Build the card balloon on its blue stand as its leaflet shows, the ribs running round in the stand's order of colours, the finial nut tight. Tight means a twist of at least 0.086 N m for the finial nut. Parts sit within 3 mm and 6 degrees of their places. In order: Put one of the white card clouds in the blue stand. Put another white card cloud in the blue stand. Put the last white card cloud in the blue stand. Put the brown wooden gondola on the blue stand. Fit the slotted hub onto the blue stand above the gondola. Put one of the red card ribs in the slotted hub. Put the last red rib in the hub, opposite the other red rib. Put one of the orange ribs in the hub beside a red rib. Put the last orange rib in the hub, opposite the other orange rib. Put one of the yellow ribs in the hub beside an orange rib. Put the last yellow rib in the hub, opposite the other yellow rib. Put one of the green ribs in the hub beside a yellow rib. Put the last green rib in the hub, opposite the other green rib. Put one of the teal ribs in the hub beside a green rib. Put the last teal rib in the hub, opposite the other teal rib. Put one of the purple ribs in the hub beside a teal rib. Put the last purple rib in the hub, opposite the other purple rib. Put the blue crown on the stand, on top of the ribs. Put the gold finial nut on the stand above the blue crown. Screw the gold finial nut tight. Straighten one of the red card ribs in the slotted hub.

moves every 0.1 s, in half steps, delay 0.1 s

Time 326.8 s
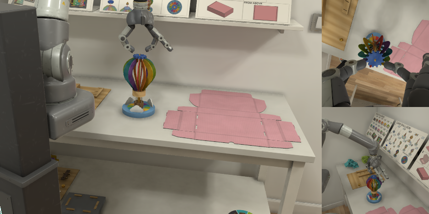C524 R483597609501600501597499525040t500467660i530624657m500530661r470625657e429492534

R461484510498488497500
R436506514500482496500t500502500
R411526516498474494500t500496503i500498502m500493498r500498502e466494491
R397540517497470492500t500501501i500501500m500500501r500500499
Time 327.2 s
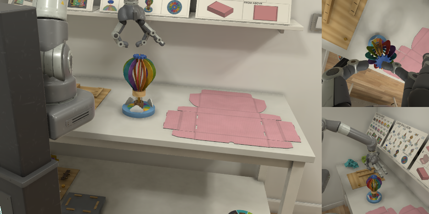C524 R473595611504600501594496535031t500471657i530624657m500525660r470625657e426490531

R392556516499468491500m500501500r500500499
R393568511500468493500m500503501r500501499
R401578501501470497500
R409586491500476500500
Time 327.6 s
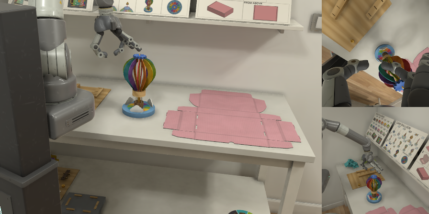C524 R449609614510600501582491557030t500472658i530623658m500525660r470625656e418490531

R424596477498482504500i500502498
R440602465498486508500
R451604455499492510500
R458602448501496509500
